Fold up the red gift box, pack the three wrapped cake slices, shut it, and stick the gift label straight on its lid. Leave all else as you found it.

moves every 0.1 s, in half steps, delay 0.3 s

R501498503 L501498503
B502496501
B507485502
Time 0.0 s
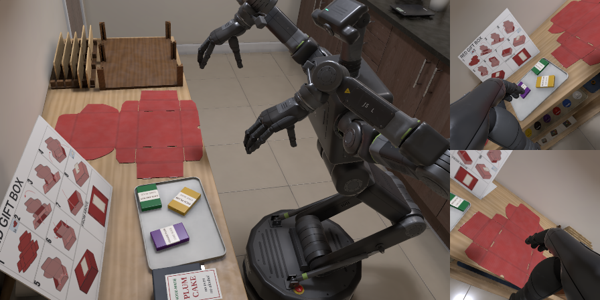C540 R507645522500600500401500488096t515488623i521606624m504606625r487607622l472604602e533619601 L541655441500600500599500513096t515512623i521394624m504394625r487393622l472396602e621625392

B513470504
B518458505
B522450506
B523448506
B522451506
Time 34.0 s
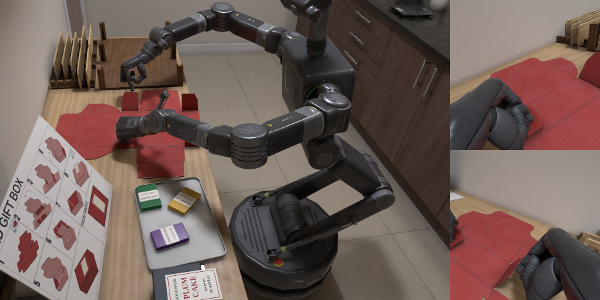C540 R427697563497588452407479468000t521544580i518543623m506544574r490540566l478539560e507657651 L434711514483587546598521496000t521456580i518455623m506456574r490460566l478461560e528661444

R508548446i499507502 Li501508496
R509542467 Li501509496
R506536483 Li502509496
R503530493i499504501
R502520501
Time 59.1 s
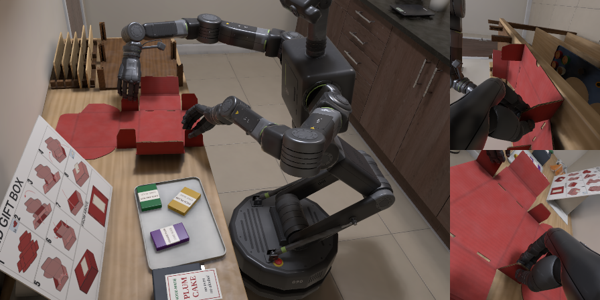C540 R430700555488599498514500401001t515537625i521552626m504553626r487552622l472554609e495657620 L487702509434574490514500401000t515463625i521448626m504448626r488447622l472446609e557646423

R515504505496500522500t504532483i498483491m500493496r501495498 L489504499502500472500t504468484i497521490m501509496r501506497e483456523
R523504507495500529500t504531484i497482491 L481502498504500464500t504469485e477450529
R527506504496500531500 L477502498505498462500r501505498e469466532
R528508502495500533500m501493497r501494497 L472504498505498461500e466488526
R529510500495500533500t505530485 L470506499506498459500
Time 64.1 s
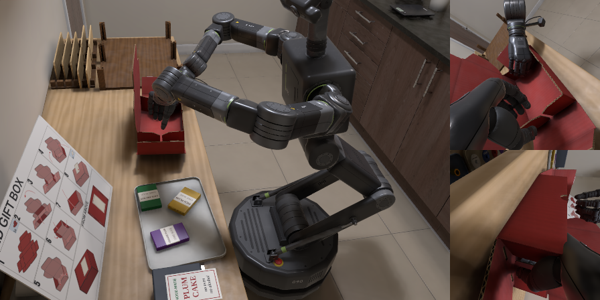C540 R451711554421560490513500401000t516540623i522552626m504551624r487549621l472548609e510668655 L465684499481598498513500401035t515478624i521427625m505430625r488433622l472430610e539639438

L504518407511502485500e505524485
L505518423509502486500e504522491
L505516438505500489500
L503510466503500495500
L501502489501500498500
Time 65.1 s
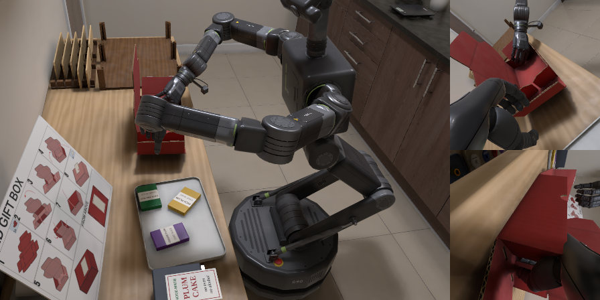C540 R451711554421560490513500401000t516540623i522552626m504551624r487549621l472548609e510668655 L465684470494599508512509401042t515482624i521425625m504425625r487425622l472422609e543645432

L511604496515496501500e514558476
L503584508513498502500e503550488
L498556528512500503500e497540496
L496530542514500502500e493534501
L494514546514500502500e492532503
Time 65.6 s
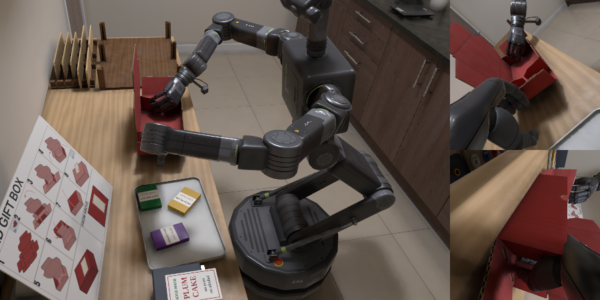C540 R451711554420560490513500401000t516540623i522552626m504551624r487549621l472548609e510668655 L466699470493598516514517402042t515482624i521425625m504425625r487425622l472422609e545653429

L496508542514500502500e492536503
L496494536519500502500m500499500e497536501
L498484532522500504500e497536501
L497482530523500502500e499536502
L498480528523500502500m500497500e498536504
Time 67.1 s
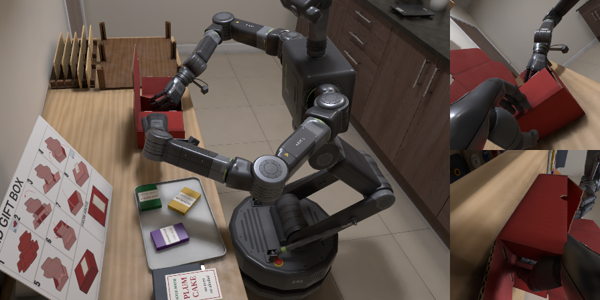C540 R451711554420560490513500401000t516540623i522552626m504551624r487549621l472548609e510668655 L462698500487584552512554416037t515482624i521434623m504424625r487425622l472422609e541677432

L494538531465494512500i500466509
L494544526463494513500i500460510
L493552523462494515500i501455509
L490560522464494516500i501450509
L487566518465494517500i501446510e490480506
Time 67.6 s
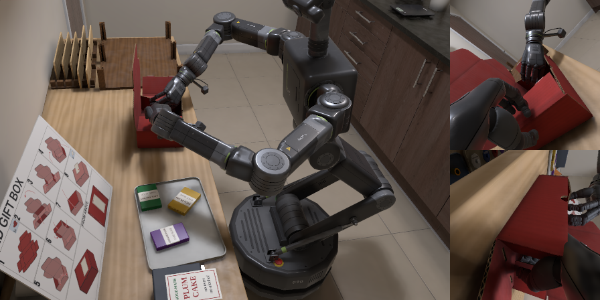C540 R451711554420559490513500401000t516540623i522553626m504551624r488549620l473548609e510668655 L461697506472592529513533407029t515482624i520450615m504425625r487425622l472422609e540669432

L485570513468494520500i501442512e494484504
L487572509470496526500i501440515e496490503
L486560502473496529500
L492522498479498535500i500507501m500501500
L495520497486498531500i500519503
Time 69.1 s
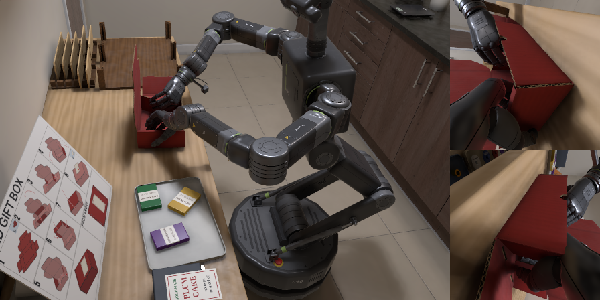C540 R451711554421561490513500401000t516540623i522553626m504551624r487549620l473548609e510668655 L456710508438578491514499401043t515479624i521417625m504424625r487424622l472423609e540662432

R502498501500500500500 Lt501489498i500505499m501505499r500502500l500502500
Lt501487498i500505500m501505500r500502500l500502500
Lt501486497i500506499r500502500l500503500
Lt501485497m500505500r500502500
R502498501500500500500 Lt502484496i500506499m500506498r500503500l500503500
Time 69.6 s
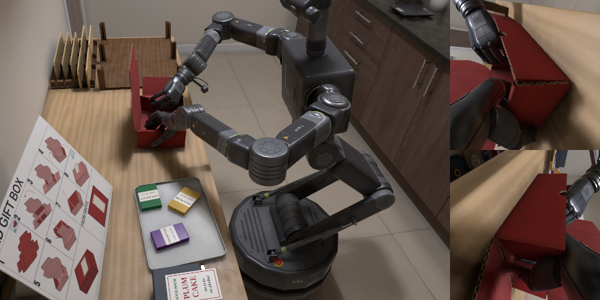C540 R451711554421561490512500401000t516540623i522553626m504551624r487549621l473549609e510667655 L456710508438578490514499401035t515476624i521422625m504429625r488427622l472425609e540662432

Lt502483496i500506499m500507498r500503500
Lt502483495i500506499m500507498r500503500l500503500
Lt502483495i500505499m500507498
Rt502526488i497481492r501498499 Lt502483495i500505500m500506499r500502500l500503500
Rt501513496i499491497m500497499r500499500 L501498503502500501500t502482494i500505499m500507498r500502500
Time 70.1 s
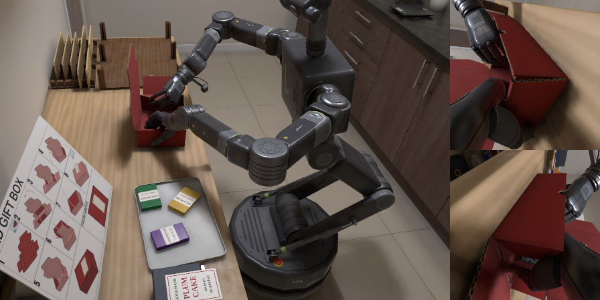C540 R451711555421561491512500401000t517540623i522553626m504551624r488549620l473548609e510667655 L456711508438578490514499401023t515469623i521430624m504434624r488431622l472429609e540662432

Rt499500500i499500500m500501500r500501500l500501500 L502498501501500503500t502480493i500506499m500507498r500502500
Rt499499500i498501500 L501498498501500503500t503478493i499507499m500509498r500502500l500502500
Rt499499499i499502500m500502500r500503500l500502500 L502498496504500502500t503478492
Rt500499499i500503500m500503500r500503500l500503500 L503498495505500503500t503477492i499509498m500510497r500502500
Rt501497499i500506500m500504500r500505500l499504500 L501498494505500503500t503476491i500511497m500513496r500502500l500502500
Rt500493500i500510499m500508500r500511501l499510500 L501496494504500500500t504476491i500512497m501514495
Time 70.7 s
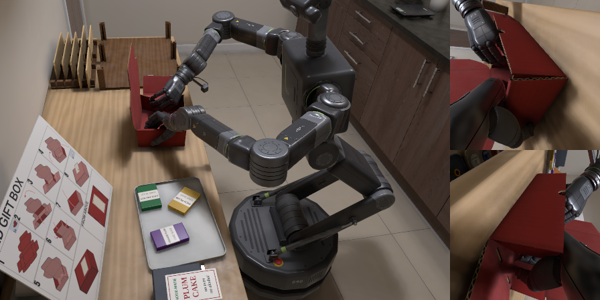C540 R451711555421561491512500401000t516538624i522555627m504552625r488549620l473549609e510667655 L456711507437577491514500401020t515468623i521431624m504434625r488434622l472432609e540662431

Rt499491501i499505499m500507501r500509501l499513500 L501496494504500500500t504476490i500512497m501514495r500505498l500502500
Rt498492501m500506501r500507501l500510500 L503496495504500500500t504476490i500511497m501514495r500506498l500502500
Rt499494501r500503500l501506500 L503496495506500501500t504476489i500510497m500514495l500502500
Rt499497501 Lt503476489i499509497l500502500
Ri500499500r500501500l500501500 L502496496505498503500m500513495r501505499l500502500
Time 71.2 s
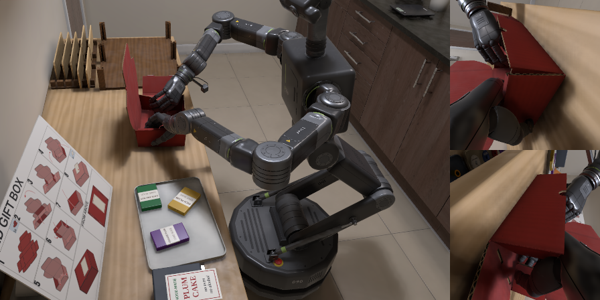C540 R451711554421561490512500401015t516531623i522563626m504559625r488559621l472558609e510667655 L456710506436577494514504401012t515462622i521435624m504436625r488436622l472435609e542663430

Rt499501501 L501496498505498503500
Rt500502500 L502496496506498501500t504477489i500507498m501513495r501506498l500503499
Rt500503500 Lt504476489
Rt500503499
Rt500503499
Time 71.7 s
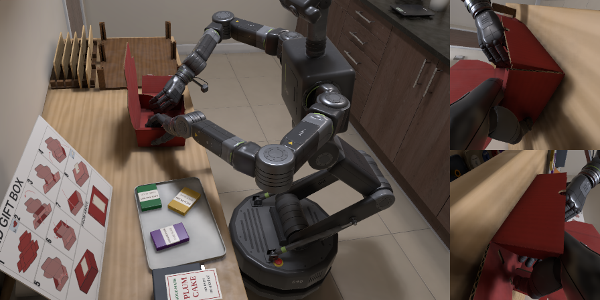C540 R451711555421561490512500401021t514526625i521562626m504562625r488562621l472564609e510667655 L456710505435576497514508401005t514460622i520439623m504440625r488438621l472437610e544665429

hold
Rt501502500 Lm500513494
hold
hold
hold
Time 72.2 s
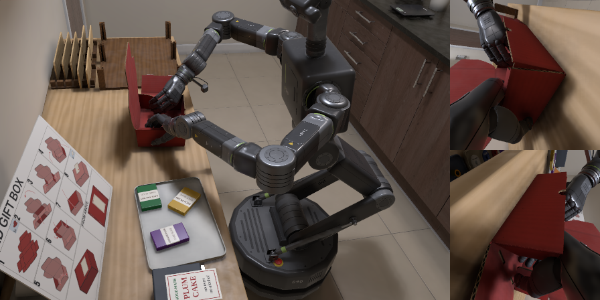C540 R451711555421561490512500401018t514529624i521562626m504562625r488563621l472564609e510667655 L456710505435576498514509401004t515459622i521441623m505440625r488439621l473437609e545665428

L503510499493498510500t503479491i500503500m500510496
L505518498483498521500t503483493i500501500m500509496r500504499
L506522501483498521500t502487496i500499501m500508497
L505528498487500514500t501490497i500498501m500510496l501501500
L504536497488500512500t502489496i500501499m500506497r500501500
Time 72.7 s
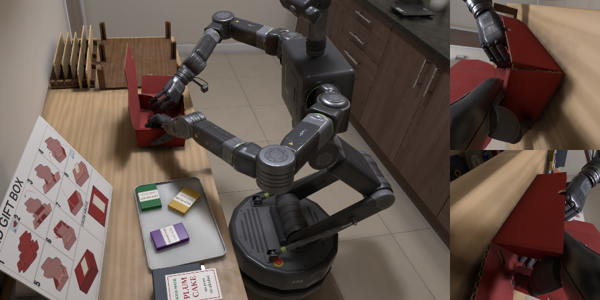C540 R451711554421561490512500401017t515530625i521562626m504562625r488563621l472564609e510667655 L456710505434575497514508401004t515459622i521440623m505440625r488439621l472437609e545665428

Rt500500499 L504538495487500514500t501490496i500501499m500505498r500501500
L503540493490502513500t501491496i500500499l499500500
L503540493t501491497
Lt502491497m500504498
L502538490i500499501
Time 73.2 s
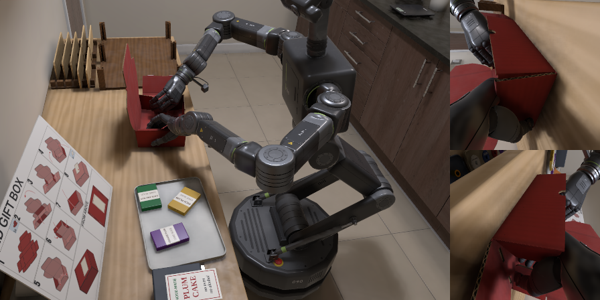C540 R451711555421561490512500401017t515530624i521562626m504562625r488563621l472564609e510667655 L456711505428568488515498401006t515461623i521440623m505441625r488440621l473439609e544666429

Lt503492498
Rt499500501
Lm500503499
R499504497499500502500t499492501i500507500m500507500r500507500l500507500 L502532492497502507500t503490497m500504499r500501500
R500512496499500506500t500485500i500513500m500513500r500513500l500511500 L504524497494502499500t503489496i500501499
R504504497500500500500t500483499r500510500l500512500 L502518501492502494500t503488496i500502499m500505498
R506482505502500487500t500486499r500507500 L500514500495502491500e489490508
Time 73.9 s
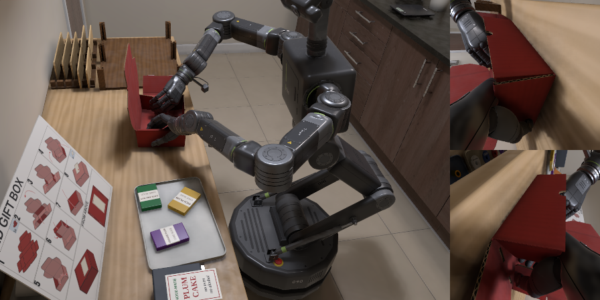C540 R451711555421561490512500401017t515530624i521562626m504562625r488563621l472564609e510667655 L457711506428568487515497401007t514462623i521438624m504442625r488441621l472439609e543666429

R507456512502498477500t500491499 L500512500499500493500i500501500r500501500e493494506
R508434517504498469500t500497500 Le500498500
R508432521505500462500t501506501 L503512499500500500500
R504432524505500461500t501509501 Lr500501500
R504436529504500460500
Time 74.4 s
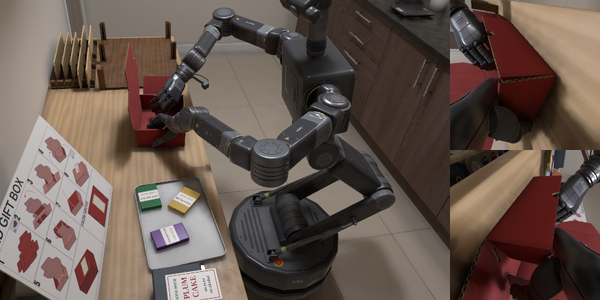C540 R452708555427567490513500401049t514511624i521575626m504575625r488575621l472577609e510661655 L457712506435574485514493401006t513462623i521439623m504442625r488441621l472439609e541662431

R501438531504500460500t500504500
R498442537504498460500
R496450540504498458500
R494464555503498461500
R490480577500500467500
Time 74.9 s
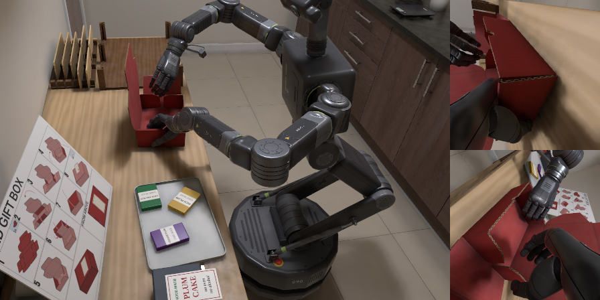C540 R454691563456590494513500401042t515518625i521575626m504575625r488575621l472577609e511648654 L457712506434574485514493401006t513462623i521440623m504442625r488442622l472439609e541662431

R486498595497500474500e514514522
R483512602494500480500e517518526
R482520593493498481500e513520519
R485520579494498484500
R490514553498500490500
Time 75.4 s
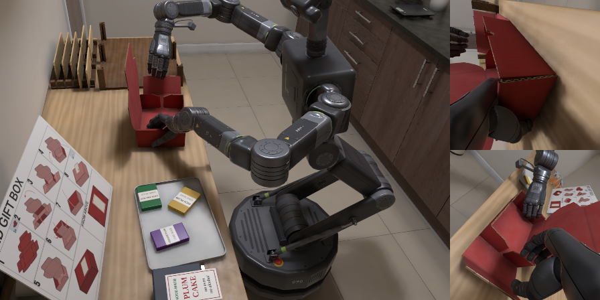C540 R453685579482598494515496401041t515518625i521575626m504575625r488575621l472577609e512649655 L457712506434574485514493401006t513462623i521440623m504442625r488442622l472439609e541662431

R495506524
hold
R501498498500500500500
Lt503488496m500504499r500502499
hold
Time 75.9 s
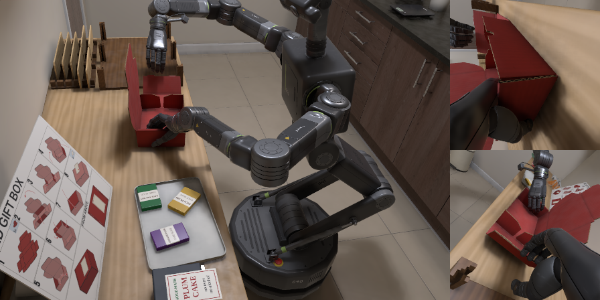C540 R449689596493599490515491402041t515518625i521575626m504575625r488575621l472577609e513653659 L457712506434574485514493401006t513462623i521440623m504442625r488442622l472439609e541662431

hold
hold
R501500498
R500500496
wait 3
R501532516494504495500
R504562529488506492500
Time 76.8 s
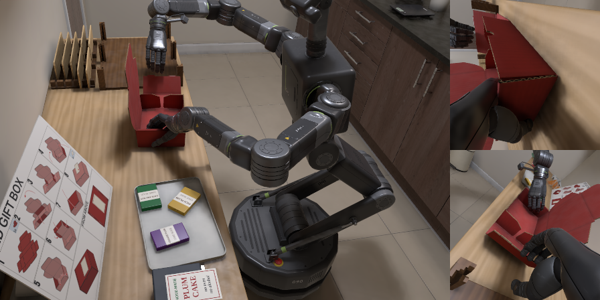C540 R449690595493599490515491402041t515518625i521575626m504575625r488575621l472577609e513653658 L457712506434574485514493401006t513462623i521440623m504442625r487442621l472439609e541662431

R505574522486504491500
R504556495488500497500e504528506
R505540462489500499500e495518496
R507524439487500500500e491516491
R508514437486500498500e492516489
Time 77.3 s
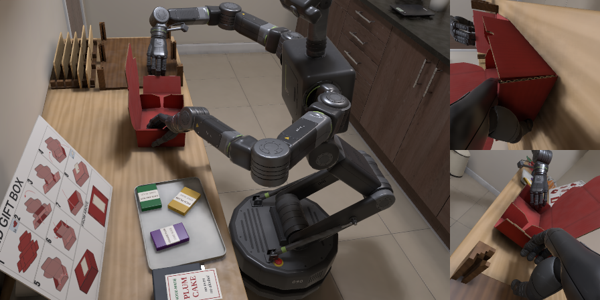C540 R450701599497598482512483402041t515518625i521575626m504575625r488575621l472577609e515659661 L457712506434574485514493401006t513462623i520440623m504442625r487442621l472439609e541662431

R509506449486500498500
R505494462481500498500
R506488469478500499500
R505482471477500498500m500504501
R505480471477500498500m500505501e499530497
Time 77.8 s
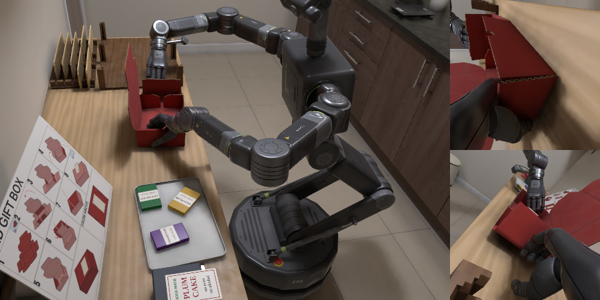C540 R451705585499595469511469406040t515518625i521575626m504572625r488575621l472577609e513664659 L457712506434574485514493401006t513462623i520440623m504442625r487442621l472439609e541662431

R505478467475500497500e498540495
R505480465477500498500m500504500e498538495
R506482459483500499500i500501500e494530490
R507484452i500502500m500503500e490526484
R508490446e488522479
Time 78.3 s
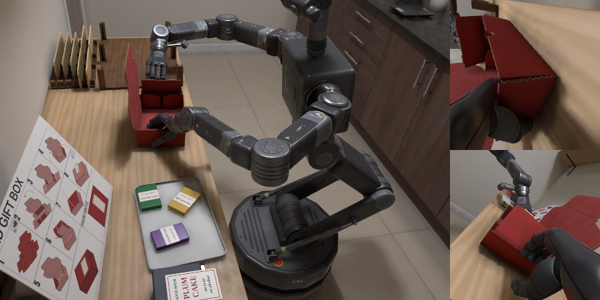C540 R452701577501587451510451413041t515519625i521574626m504574625r488575621l472577609e513670659 L457712506434574485514493401006t513462623i520440623m504442625r487442621l472439609e541662431

R507494443m500499500e486518478
R509500440504502506500i500504500m500498500
R510510441510506511500 Lt503487496i500499501r500501500
R507516457518508517500i500504500
R504520478526508519500m500499500
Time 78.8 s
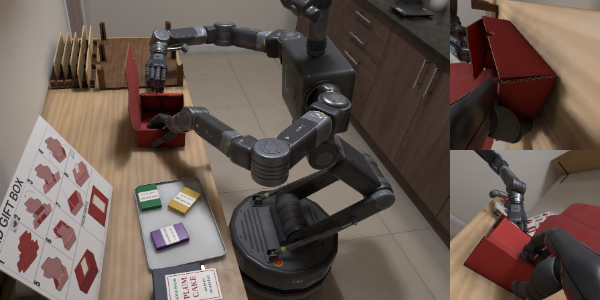C540 R454697565501584446510446416041t515519625i521572625m504577625r488575621l472577609e511676655 L457712506434573485514493401006t513462623i520440623m504442625r487442621l472439609e541662431

R501518489530508521500
R500516491529508523500i500499500
R500516491530508525500t500504499r500496500l500496500
R497516492529506527500t500509499i500496500m500498500
R496516494527506528500r500497500e495464496
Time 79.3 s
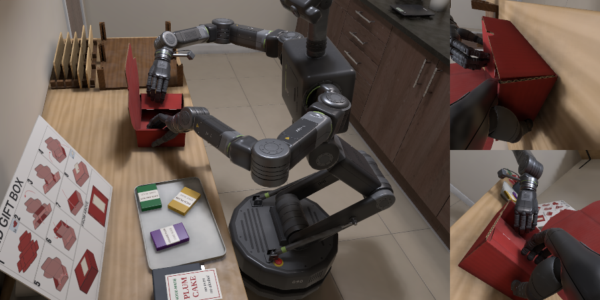C540 R454702557482592466511468406044t515518625i521578625m504576625r488575621l472577609e509671653 L457712506434574485514493401006t513462624i520440624m504442625r487442621l472439609e541662431

R494518493521504530500e497470496
R494520493518502533500i500497500
R494524493517502535500t500505499i500499500
R494526495512502536500t500503500
R494524495508500535500t500502500i500501500m500501500
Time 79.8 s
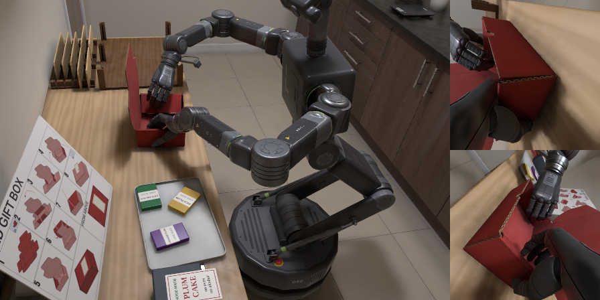C540 R452706557459590486512490401040t515520624i521576625m504574625r488572621l472574609e508664652 L457712506434574485514493401006t513462624i520440624m504442625r487442622l472439609e541662431

R495514496503500521500t500502500
R498506499
Rt500502500
hold
hold
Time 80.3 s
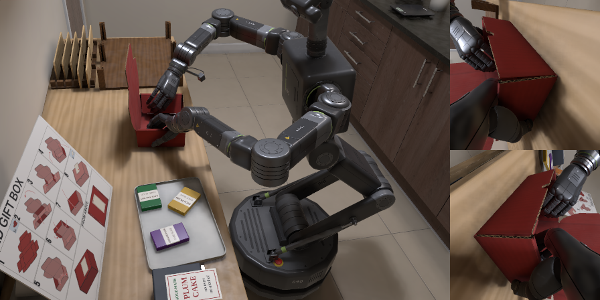C540 R450710556437578493512500401043t515518625i521578625m504575625r488572621l472574609e508663653 L457712506434574485514493401006t513462624i520440624m504442625r487442622l472439609e541662431

R499504502501500503500t501510499i500495500m500498500
R498504504t502522495i500489499m500495499
R497502507498502504500t502522495i500488499
R499500506496502500500t502523494i500487498m500494499r500497500l500498500
R501500503494500499500t502521494i500489497m500495499r500496500l500496500
R500498500494498499500t502521494i500490497m500495499r500495500l500495500
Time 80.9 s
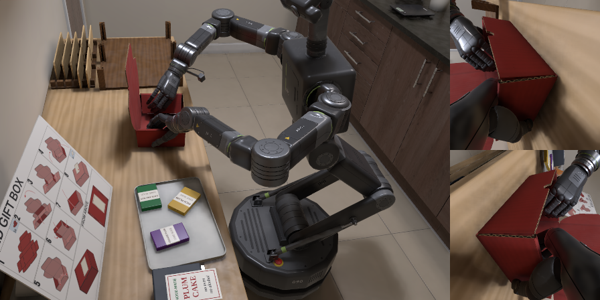C540 R450710557437577493512501401038t515521624i521576625m504573625r488572621l472574609e508664653 L457712506434574485514493401006t513462624i520440624m504442625r487442622l472439609e541662431

R500496500494500499500t502521494i500491498m500496499
R502496501494500499500t503522494i499490498m500497500r500498500
R502496501t503523492i499488497m500496499r500498500l500498500
R501496503496498500500t503524492i499486497m500494499r500498500l500497500
R500496500494500499500t503524491i500484496m500493498r500497500
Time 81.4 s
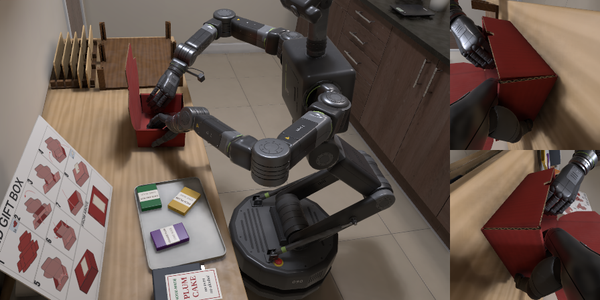C540 R450710559436576490511496401022t515530623i521568624m504566624r488567621l472569609e511665656 L457712506434574485514493401006t513462624i520440624m504442625r487442621l472439609e541662431

R500496500494500499500t503525491m501492498
R499496502494500499500t504527489i499482494m501491497r500497500l500498500
Rt504528488l500498500
R499496502496500498500t504529488i499481494m500490497r500496499
Rr500495498
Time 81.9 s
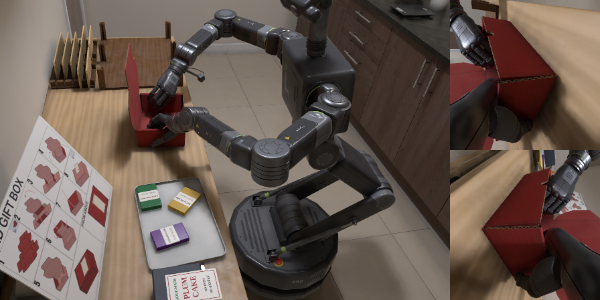C540 R450710559436576487512492401019t515532623i521567625m504565624r488564621l472566609e512666657 L457712506434574485514493401006t513462624i520440624m504442625r487442621l472439609e541662431

R501498498
Ri499488496m500493497
hold
Rt503525489
Rr501497499
